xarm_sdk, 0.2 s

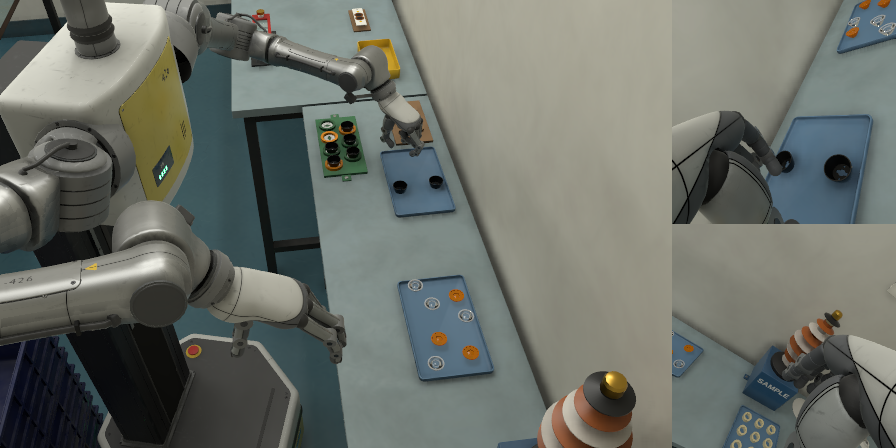R 419 -376 1241, 5 1 -100, 98 18 5, 104, tips 9 -10 133, 25 112 135, 7 113 135, -11 113 131. L 502 465 882, 3 -1 -100, -89 46 -3, 29, tips 15 -19 122, 16 -82 124, 7 -47 80, -11 -43 71. Base. Camera 577 -823 1920, -14 69 -71, 99 16 -3
right.set_servo_cartesian([418.8, -376.1, 1241.5, 177.0, 0.2, 100.4])
right.set_gripper_position(850)
right.move_thumb(8.8, -10.0, 133.1)
right.move_index(24.9, 112.3, 134.9)
right.move_middle(6.5, 112.7, 135.3)
right.move_ring(-11.4, 113.1, 131.3)
left.set_servo_cartesian([501.8, 465.1, 881.7, -178.1, 0.0, -117.4])
left.set_gripper_position(240)
left.move_thumb(14.5, -19.1, 122.0)
left.move_index(16.3, -82.4, 123.6)
left.move_middle(7.1, -46.5, 79.9)
left.move_ring(-11.1, -43.4, 71.3)
base.move(0.0, 0.0, 0.0)

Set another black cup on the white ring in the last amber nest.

right.set_servo_cartesian([418.8, -376.3, 1241.2, 177.0, 0.2, 100.4])
left.set_servo_cartesian([550.1, 448.5, 875.7, -177.7, -0.2, -126.4])
left.set_gripper_position(243)
left.move_thumb(14.3, -19.1, 121.9)
left.move_index(16.3, -82.6, 123.6)
left.move_middle(7.1, -46.5, 80.0)
left.move_ring(-11.1, -43.7, 70.6)
base.move(0.1, 0.0, 0.0)
